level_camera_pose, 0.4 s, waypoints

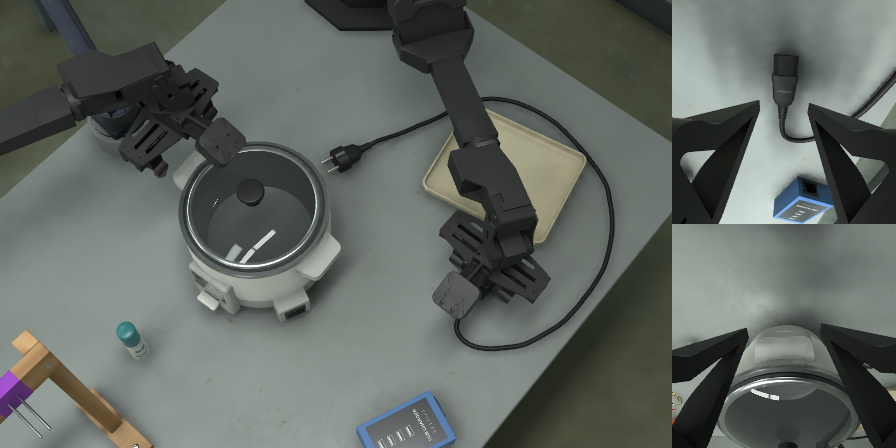R -236 1080 614, -3 100 1, 59 1 81, 66. L 176 1185 463, -5 100 -2, 76 2 -65, 44. Camera 1232, -2 91 42, 100 2 0
R441770404497600501559501581066 L544796366495600498576502435044

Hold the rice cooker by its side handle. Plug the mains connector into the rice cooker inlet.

R442773402497600502560500580066 L544800367495600495576501435044
